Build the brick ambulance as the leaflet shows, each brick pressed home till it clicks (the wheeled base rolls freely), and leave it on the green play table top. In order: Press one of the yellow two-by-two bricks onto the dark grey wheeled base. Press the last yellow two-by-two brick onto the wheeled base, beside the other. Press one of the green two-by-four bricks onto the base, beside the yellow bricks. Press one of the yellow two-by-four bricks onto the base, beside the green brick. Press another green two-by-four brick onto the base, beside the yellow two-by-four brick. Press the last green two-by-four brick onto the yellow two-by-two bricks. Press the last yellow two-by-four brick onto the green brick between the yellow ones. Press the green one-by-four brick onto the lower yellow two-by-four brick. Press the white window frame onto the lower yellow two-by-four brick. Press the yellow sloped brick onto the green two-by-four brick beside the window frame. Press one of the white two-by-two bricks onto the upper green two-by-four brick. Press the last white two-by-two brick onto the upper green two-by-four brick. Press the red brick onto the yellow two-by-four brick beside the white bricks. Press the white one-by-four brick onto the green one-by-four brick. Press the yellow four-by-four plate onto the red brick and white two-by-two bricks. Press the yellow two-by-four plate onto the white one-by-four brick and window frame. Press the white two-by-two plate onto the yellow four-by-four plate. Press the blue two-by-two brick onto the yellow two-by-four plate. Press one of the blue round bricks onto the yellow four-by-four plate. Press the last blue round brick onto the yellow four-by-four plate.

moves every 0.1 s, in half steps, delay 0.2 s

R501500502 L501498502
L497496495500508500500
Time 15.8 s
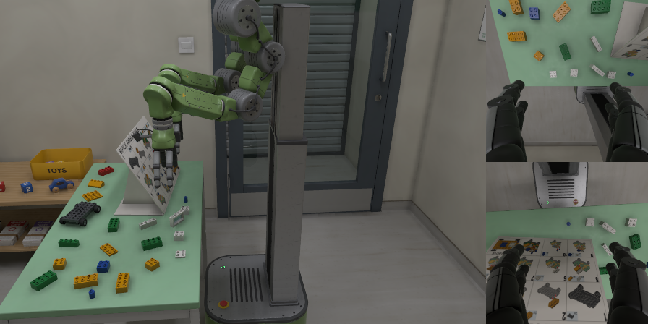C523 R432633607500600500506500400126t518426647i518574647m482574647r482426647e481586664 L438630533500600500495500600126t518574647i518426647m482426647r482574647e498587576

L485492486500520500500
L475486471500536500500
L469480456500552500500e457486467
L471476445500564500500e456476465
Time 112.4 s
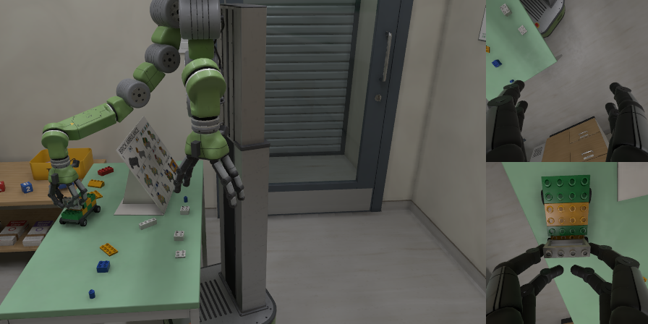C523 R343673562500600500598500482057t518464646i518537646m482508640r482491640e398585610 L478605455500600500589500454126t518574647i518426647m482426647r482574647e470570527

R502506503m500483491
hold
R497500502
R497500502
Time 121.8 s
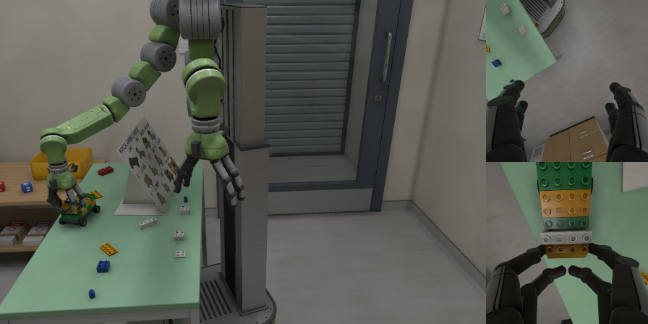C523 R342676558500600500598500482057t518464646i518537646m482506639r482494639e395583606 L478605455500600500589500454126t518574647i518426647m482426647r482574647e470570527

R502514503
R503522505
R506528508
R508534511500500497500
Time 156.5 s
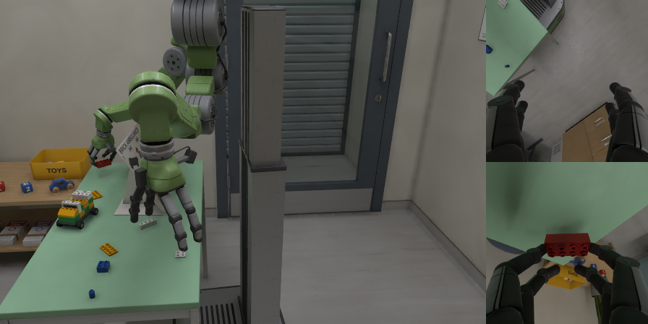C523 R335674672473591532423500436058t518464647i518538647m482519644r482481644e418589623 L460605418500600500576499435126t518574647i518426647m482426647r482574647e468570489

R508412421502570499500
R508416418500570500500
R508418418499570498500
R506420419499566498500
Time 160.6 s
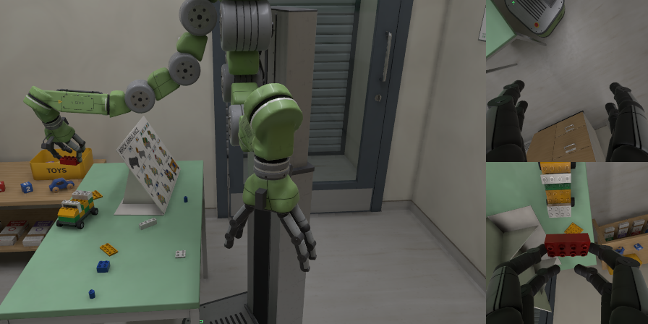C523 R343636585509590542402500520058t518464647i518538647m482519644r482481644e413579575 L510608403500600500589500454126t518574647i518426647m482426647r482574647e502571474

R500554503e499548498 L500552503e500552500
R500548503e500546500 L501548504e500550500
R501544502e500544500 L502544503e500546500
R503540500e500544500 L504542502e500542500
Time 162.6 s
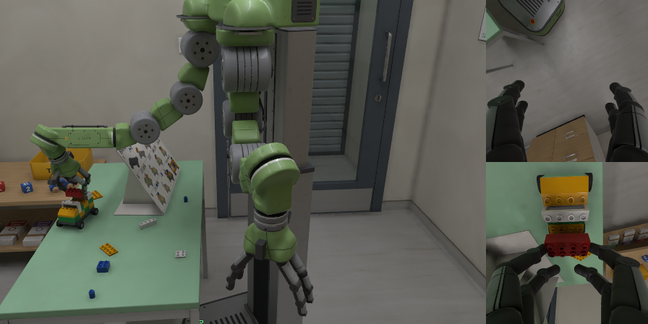C523 R346664577509590542402500520058t518464647i518538647m482519644r482481644e415605572 L510631402500600500589500454126t518574647i518426647m482426647r482574647e502595474

hold
R501498502t500511498i499482496 L501498502
R501496502
R501494502
hold
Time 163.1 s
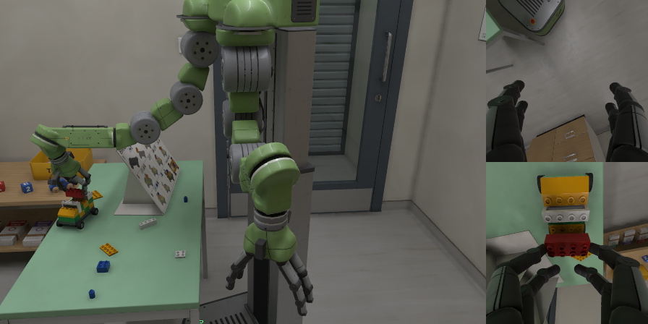C523 R346664577509590542402500520058t518464647i518538647m482519644r482481644e415605572 L510631403500600500589500454126t518574647i518426647m482426647r482574647e502595474

hold
hold
R502506499500498500500t500515498i499478496m500496499r500505499
R503512498t500526494i499463489m500482493r500518493
R503520500t500536487i499450479m500470484r500530484
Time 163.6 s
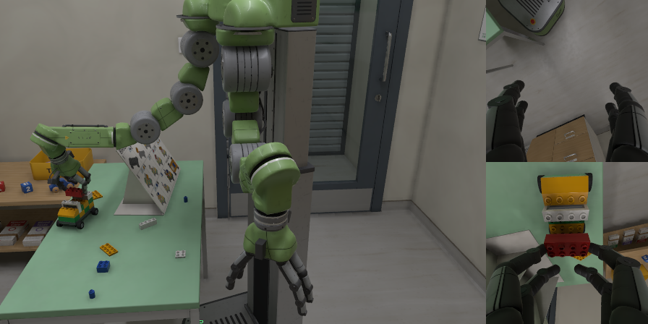C523 R346663577509590542402500520058t518464647i518538646m482519644r482481644e415605572 L510631403500600500589500454126t518574647i518426647m482426647r482574647e502595474

R501524502i499450478m500475486r500525486
R504520502t500539485i499447476m500482490r500518490
R506510501498498501500t500538486i499446476
R505506504i499447477
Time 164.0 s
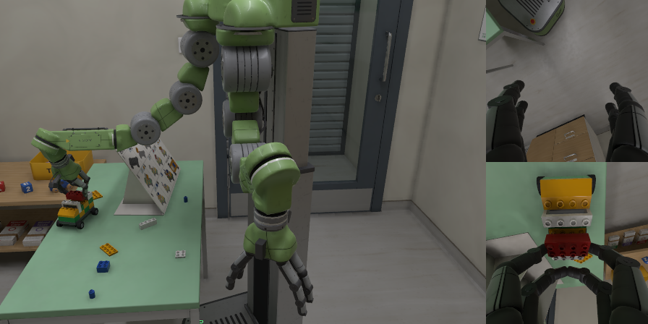C523 R346667577508590542402500519056t518465647i518538646m482505638r482495638e415606572 L510631403500600500589500454126t518574647i518426647m482426647r482574647e502595474

R502504503
R500504503
hold
R497500502
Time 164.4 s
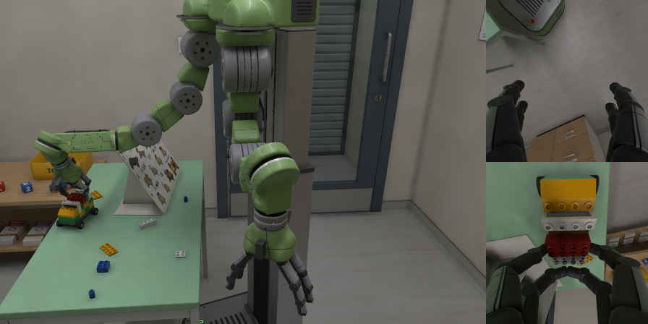C523 R347669577508591542402500518056t518466647i518538646m482505639r482495639e416607573 L510631403500600500589500454126t518574647i518426647m482426647r482574647e502595474

R497500502
hold
R501502502
R504510502
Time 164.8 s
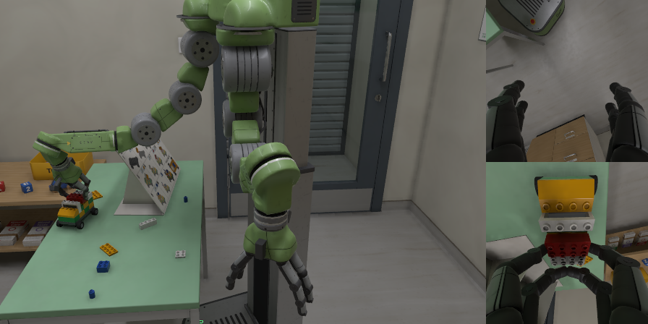C523 R346670577508591542402500518056t518465647i518538646m482505639r482495639e415607573 L510631403500600500589500454126t518574647i518426647m482426647r482574647e502595474

R508520501
R510526503
R511532505500500497500
hold
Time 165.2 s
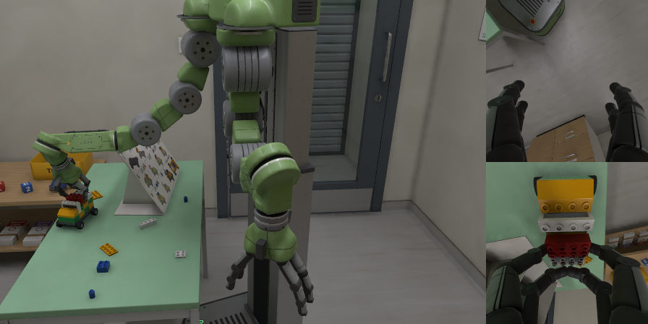C523 R346670577507591541402499518056t518466646i518538646m482505639r482495639e415607572 L510631402500600500589500454126t518574647i518426647m482426647r482574647e502595474

hold
R510530507
hold
hold
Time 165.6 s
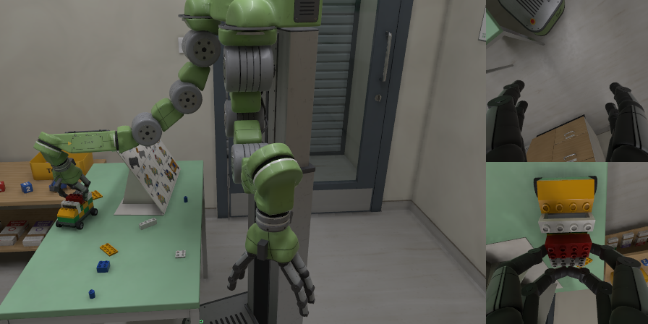C523 R346670576506591541402499518056t518467646i518539646m482505639r482495639e415607573 L511631402500600500589500454126t518574647i518426647m482426647r482574647e502595474

R509522506502500496500
R505514504500500497500
R504506502502500499500
R502498503500500500500
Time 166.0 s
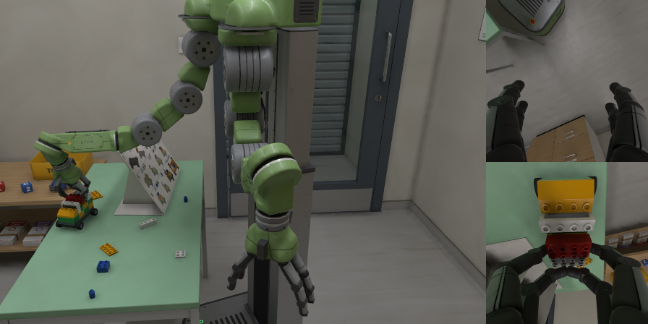C523 R346670576506591540402499518056t518467646i518539646m482505639r482495639e415607573 L511631402500600500589500454126t518574647i518426647m482426647r482574647e502595474

R501492502
R501488502
R503488500
hold
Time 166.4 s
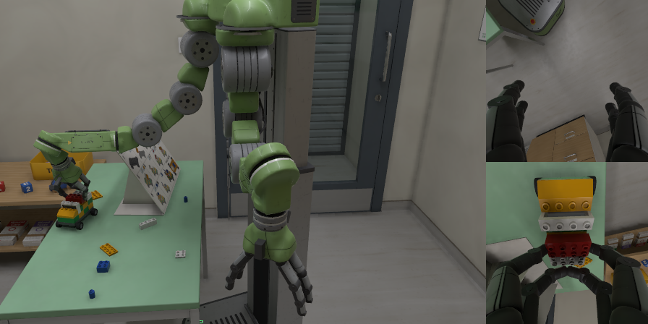C523 R346669576506592540402499518056t518466646i518539646m482505639r482495639e416608573 L510631402500600500589500454126t518574647i518426647m482426647r482574647e502595474

hold
hold
R504504502502500499500
R507508500
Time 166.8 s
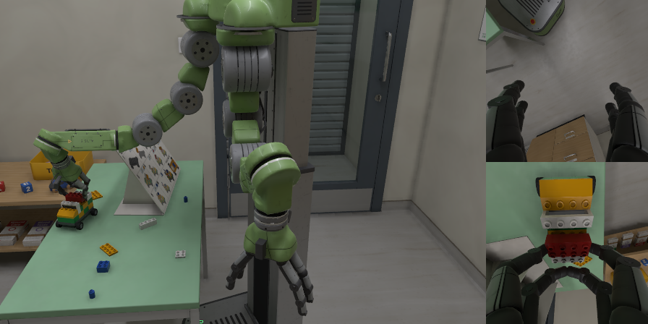C523 R346668576506591540402499518056t518466646i518539646m482505639r482495639e416607573 L510631403500600500589500454126t518574647i518426647m482426647r482574647e502595474

R507508500
R503506500
R500504503
R497502502
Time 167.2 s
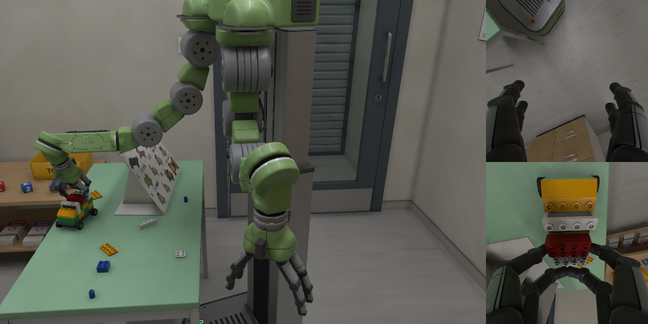C523 R347670576507591541402499518056t518466646i518539646m482505639r482495639e417608573 L510631403500600500589500454126t518574647i518426647m482426647r482574647e502595474

R497502502
R495502503
hold
R502504503
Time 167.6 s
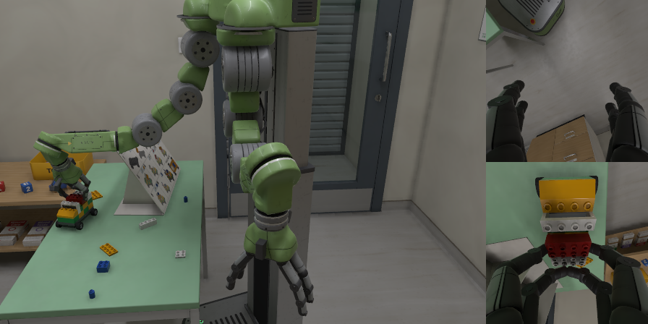C523 R346670576507591541402499518056t518466646i518538646m482505639r482495639e416608572 L510631402500600500589500454126t518574647i518426647m482426647r482574647e502595474

R507512503
R508520501
R510526503500502497500
R511532505
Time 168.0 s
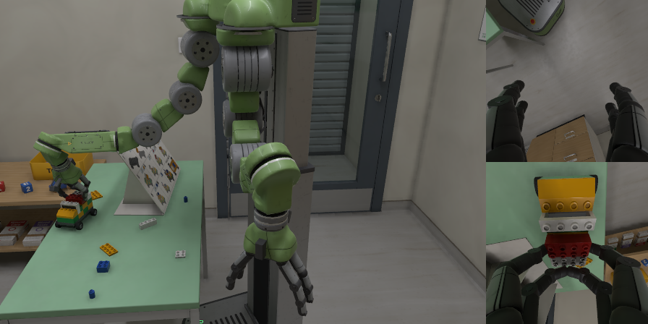C523 R346670576506591541402498518056t518466646i518539646m482505639r482495639e416608573 L510631402500600500589500454126t518574647i518426647m482426647r482574647e502595474

R511532505
R511526505
hold
hold
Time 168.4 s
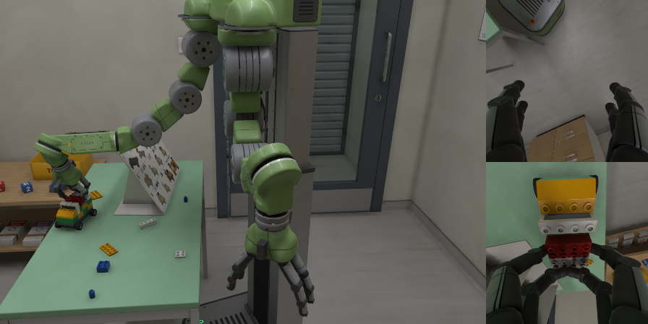C523 R346671575506591540402498519056t518467646i518539646m482505639r482495639e415608572 L511631402500600500589500454126t518574647i518426647m482426647r482574647e502595474

hold
R506514505502500499500t501520495i500470493m500491495r500509495
R503504500t500501500i500499500m500499500r500501500
R501502502502500499500t500499500i500500501m500501500r500499500
